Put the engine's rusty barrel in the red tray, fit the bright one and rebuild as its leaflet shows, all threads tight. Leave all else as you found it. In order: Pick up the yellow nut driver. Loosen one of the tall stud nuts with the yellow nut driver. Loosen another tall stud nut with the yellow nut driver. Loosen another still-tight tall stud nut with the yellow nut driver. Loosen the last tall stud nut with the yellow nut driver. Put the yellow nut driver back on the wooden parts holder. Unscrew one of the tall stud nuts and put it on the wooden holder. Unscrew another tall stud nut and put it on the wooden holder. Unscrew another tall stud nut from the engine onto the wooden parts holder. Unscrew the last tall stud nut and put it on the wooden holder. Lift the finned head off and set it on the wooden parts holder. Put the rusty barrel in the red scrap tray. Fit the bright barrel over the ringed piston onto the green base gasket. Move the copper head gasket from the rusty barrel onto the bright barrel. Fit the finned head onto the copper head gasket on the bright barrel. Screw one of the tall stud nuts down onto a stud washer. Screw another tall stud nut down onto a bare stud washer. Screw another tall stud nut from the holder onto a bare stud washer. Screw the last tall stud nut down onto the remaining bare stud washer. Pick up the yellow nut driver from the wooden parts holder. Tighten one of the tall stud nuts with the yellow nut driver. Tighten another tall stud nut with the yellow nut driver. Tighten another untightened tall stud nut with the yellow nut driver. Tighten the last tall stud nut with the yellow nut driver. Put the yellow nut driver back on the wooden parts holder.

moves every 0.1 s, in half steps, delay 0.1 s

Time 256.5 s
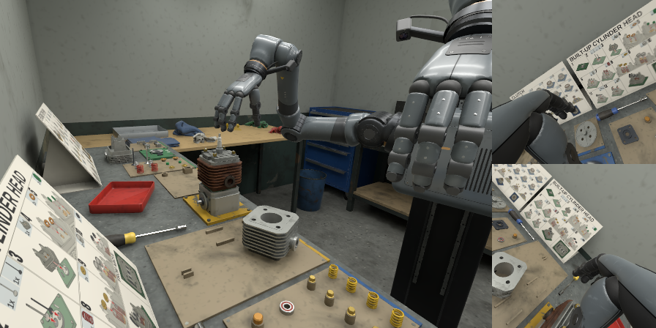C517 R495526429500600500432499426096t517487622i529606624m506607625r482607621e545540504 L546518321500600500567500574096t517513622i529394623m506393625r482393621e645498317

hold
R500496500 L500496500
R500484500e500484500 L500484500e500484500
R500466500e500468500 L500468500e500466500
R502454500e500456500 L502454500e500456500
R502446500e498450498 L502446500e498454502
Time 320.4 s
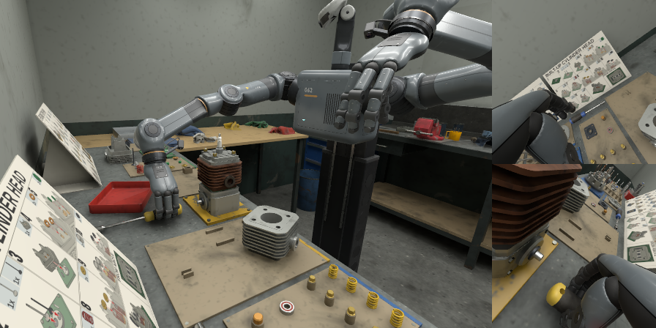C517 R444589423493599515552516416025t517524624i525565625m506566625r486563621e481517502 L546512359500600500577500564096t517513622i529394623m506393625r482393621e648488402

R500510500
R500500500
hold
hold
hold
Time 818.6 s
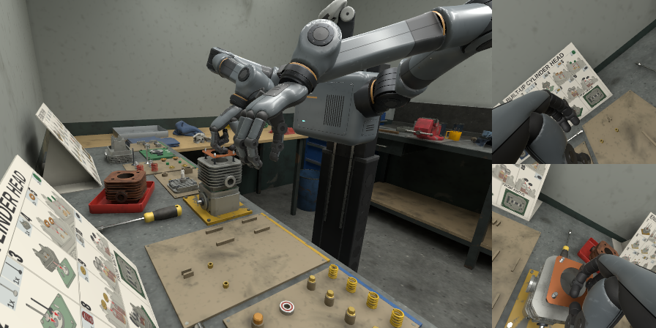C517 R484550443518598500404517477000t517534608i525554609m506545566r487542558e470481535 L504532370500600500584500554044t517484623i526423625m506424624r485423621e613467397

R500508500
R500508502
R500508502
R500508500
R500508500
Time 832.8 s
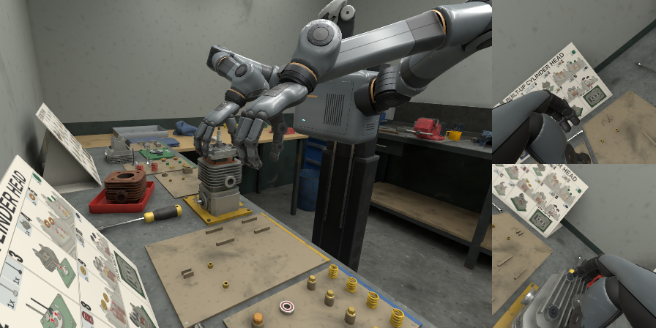C517 R479547437503600504417504445090t517492623i528599624m506599625r483599622e470480535 L504532370500600500584500554044t517484623i526423625m506424624r485423621e613466397

R500502502t501533503i500478502m499489500r499495501
R500502502i500478502m499489500r499495501
R500502504i500478502m499489500r499495501
Rt501532503i500478501m499489500r499496501
Ri500478501m499489500r499496501
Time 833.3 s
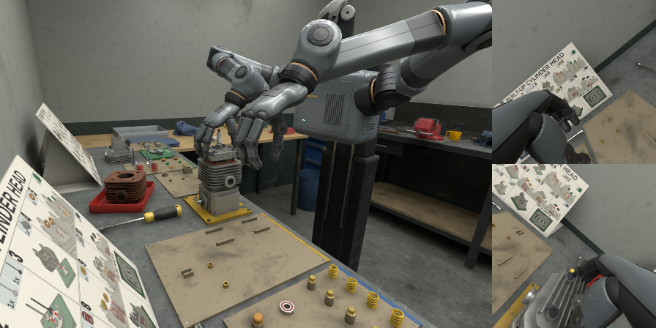C517 R479548437503600504417504445090t517492623i528599624m506599625r483599622e470481535 L504532370500600500584500554044t517484623i526423625m506424624r485423621e613466397

Ri500478501m499489500r499496500
Ri500479502m499489500r499496500
Ri500479502m499489500r499496500
Ri500479502m499489500r499495501
R500500502i500478502m499489500r499494501
R500502502i500478502m499489500r499494501
R500502504i500478502m499489500r499495501
R500502504i500478501m499489500r499495501
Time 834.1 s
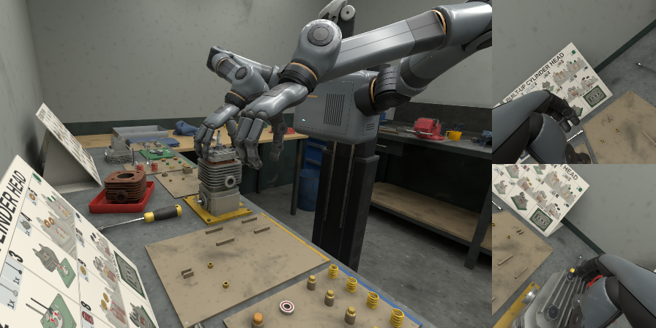C517 R479548437503600504417504445090t517492623i528599624m506599625r483599622e470481535 L504532370500600500584500554044t517484623i526423625m506424624r485423621e613466397

Ri500478502m499489500r499495501
R500502502i500478502m499489500r499495501
R500502504i500478502m499489500r499495501
Ri500478501m499489500r498496501
Ri500478501m499489500r498496501
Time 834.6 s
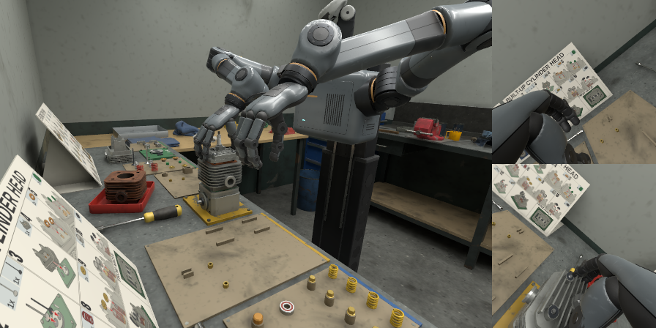C517 R479549437503600504417504445090t517492623i528599624m506599625r483599622e470481535 L504532370500600500584500554044t517484623i526423625m506424624r485423621e613466397

Ri500478501m499489500r498496500
Ri500478502m499489500r498496500
Ri500478502m499489500r498496500
R500500502i500478502m499489500r498495501
R500504502i500478502m499489500r499494501
R500506502i500478502m499489500r498494501
R500506500i500478502m499489500r498495501
R502506500i500478501m499489500r498495501
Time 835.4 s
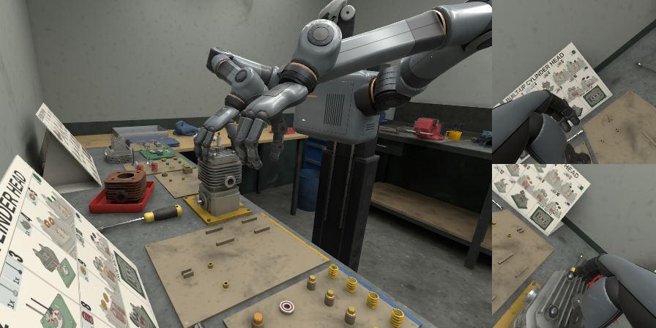C517 R479551437503600504417505445090t517492623i528599624m506599625r483599622e470482534 L504532370500600500584500554044t517484623i526423625m506424624r485423621e613466397

R502508500t502532502i500478501m499488500r500497500
R502512500i500478501m499489500
R500514500t502531502i500478501m499488500
R498498500502500500500t501534501i498477500r500497500
R498498502r500497500
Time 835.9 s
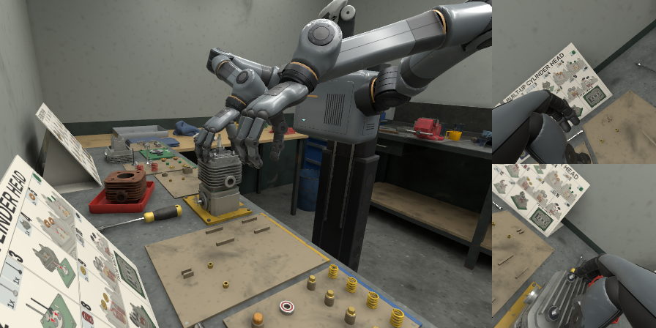C517 R479551437501600503416503445083t517496624i528596624m506596625r483597622e469482534 L504532370500600500584500554044t517484623i526423625m506424624r485423621e613466397

Rr500496500
hold
hold
Rr500496500
R498498500500500500500
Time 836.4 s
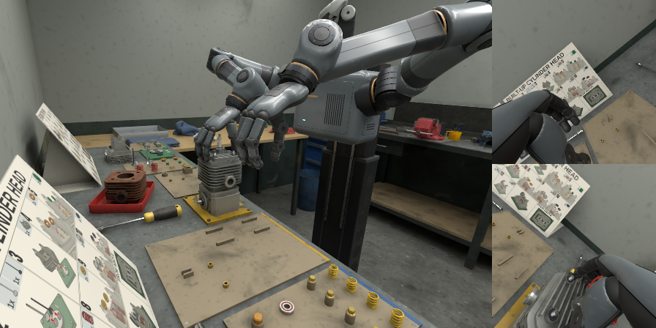C517 R479550436501600503417503445083t516496624i528595624m506595625r483596621e470482534 L505532370500600500584500554044t517484623i526423625m506424624r485423621e613466397

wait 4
R500498502
hold
hold
R500500502t501534503i498479501m500489500
Rt500515503i499490501m500495500r500498500
Rt500501500i500499500m500501500r500501500
Rt500501500i500501500
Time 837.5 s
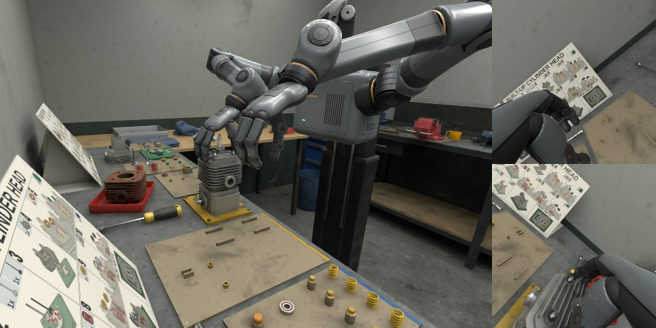C517 R479550436501600503417503445091t516490623i528597624m506598625r483597621e470482534 L504532370500600500584500554044t517484623i526423625m506424624r485423621e613466397

Rt500501500i500501500m500501500r500502500
Rt500500501i500501500m500502500r500502500
Rt500498499i500502500m500504500r500504500
Rt500492497i501511498m500511499r499509499
Rt500486493i502516495m500514496r499514496
Rt501491495i501511495
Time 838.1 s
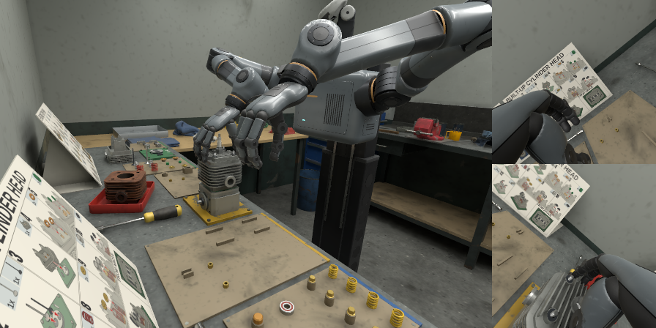C517 R479550437501600503417503445096t516485621i529607623m506607624r482606620e470482534 L504532370500600500584500554044t517484623i526423625m506424624r485423621e613466397

Rt501498498i500504497m500505497
hold
Rt500501501
hold
hold
Ri500499501
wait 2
R500490502502500498500
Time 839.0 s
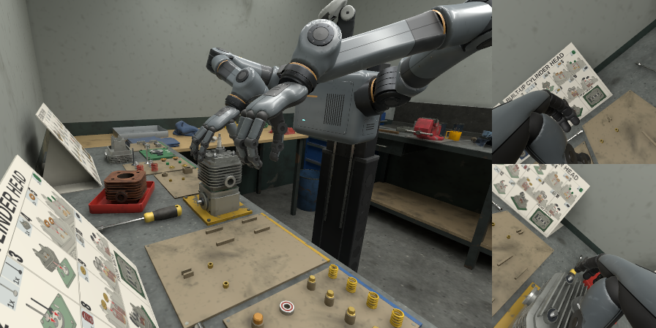C517 R479550437501600503417503445096t517479618i530613619m506614621r481614617e470482534 L504532370500600500584500554044t517484623i526423625m506424624r485423621e613466397

R500476506
R500456506
R502438504
R495432510
R484438521
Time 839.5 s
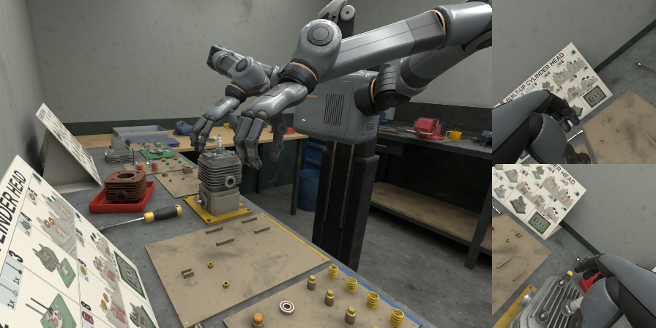C517 R479539438502600504417504445096t517479618i530613620m506614621r481614617e471477537 L504532370500600500584500554044t517484623i526423625m506424624r485423621e613466397

R468462545e503484558
R452488568e503494582
R441502581498500498500e506506596
R439506583e512508597
R441506581498500500500
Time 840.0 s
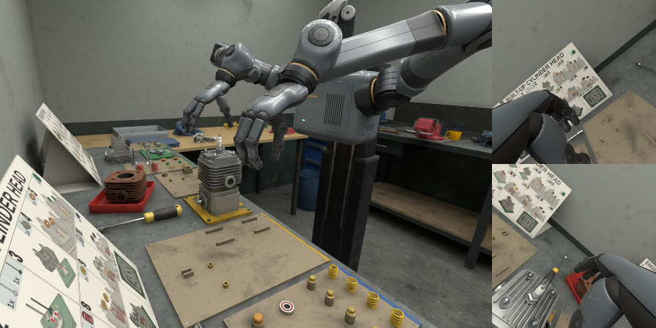C517 R467533454502600503417504445096t517479618i530613620m506614621r481614617e473476559 L504532370500600500584500554044t517484623i526423625m506424624r485423621e613466397

R443506581
R441504581
R441504581500500500500
R441504581
R441504581498500500500
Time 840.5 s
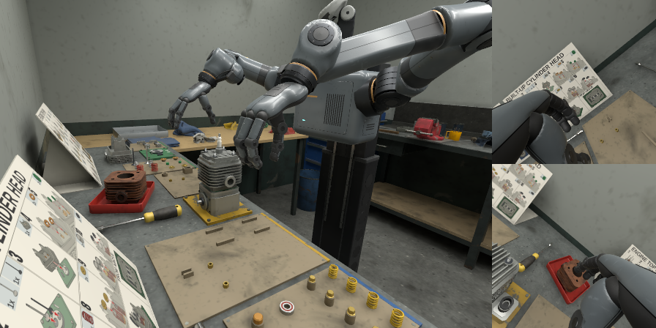C517 R451534476502600502417502445096t517479618i530613620m506614621r481614617e481480582 L504532370500600500584500554044t517484623i526423625m506424624r485423621e613466397

R442504577
R448504571
R458502556500500500500
R471502539
R486500521
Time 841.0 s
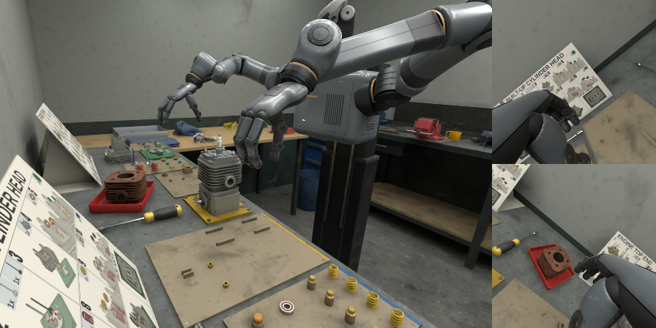C517 R437535495502600501417502444096t517479618i530613620m506614621r481614617e490481594 L504532370500600500584500554044t517484623i526423625m506424624r485423621e613466397

R495500506500500500500
R500500500
hold
hold
Lt499501501i500498501m500501500
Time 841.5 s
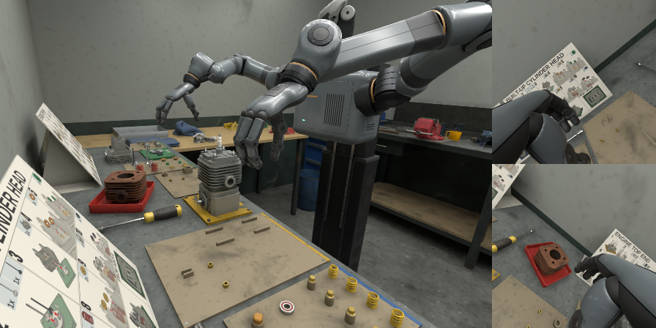C517 R436535496502600501417502444096t517479618i530613620m506614621r481614617e491481594 L504532370500600500584500554044t517484623i526423625m506424624r485423621e613466397

Lt499509502i501490502m500514492r501509497
R500500500 Lt500519501i502480501m500525478r502523485
Lt500524498i502477498m500528461r502535462
Lt501520497i502483497m500518461r501527456
Lm500507478r500512467
Lm500501490
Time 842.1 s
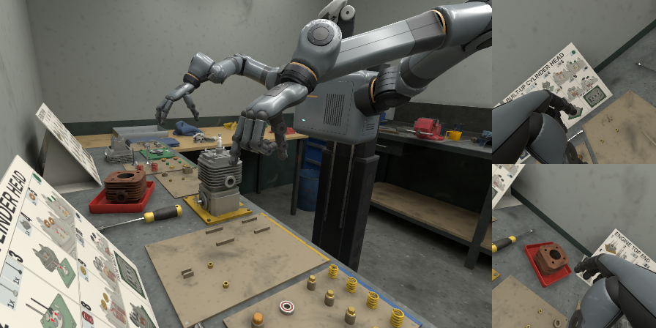C517 R436535496502600501417502444096t517479618i530613620m506614621r481614617e491481594 L504532370500600500584500554068t517510623i529396624m506456581r487460578e613466397

Lr500501494
Lt500499500i500501500r500499496
L488504499500498500500t499494502i499506501m500500499
L472508498500494500500t500489502i499511501
L448518496500490500500t500486500i499514498
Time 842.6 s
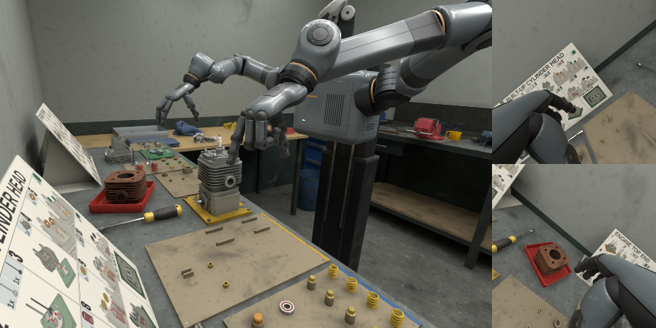C517 R436535496501600501417502444096t517479618i530613620m506614621r481614617e491481594 L503532370500600500583500556065t517509623i529399625m506456575r487460567e610466397

L423526494500484500500t500487496i499512495
L419546493500482500500t500490492i499512488
L427568494498484502500t500489486i499512487e412524503
L449588494498490502500t500489488i499511490e430532502
L470596497498494502500t500489492i499510496e450540498
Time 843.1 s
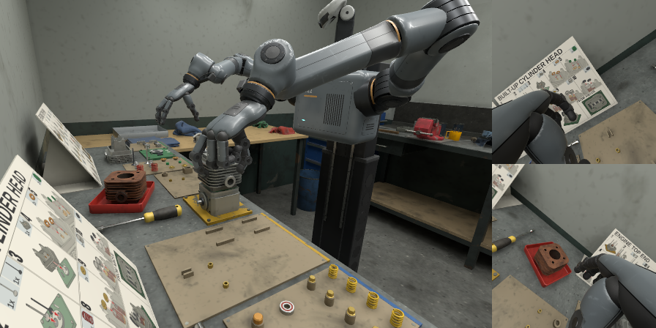C517 R436535496502600501417502444096t517479618i530613620m506614621r481614617e491481594 L484545368501600500575499566032t517488613i527422611m506456575r487460567e588471398

L488600497500496502500t500490497i499509499e465548493
L496602498t500490499i500505500e475550490
L500604500t500491500i500506500e477550492
L500602500t500499500i500502499
L502588500t500497498i499509496m500500498r500500498
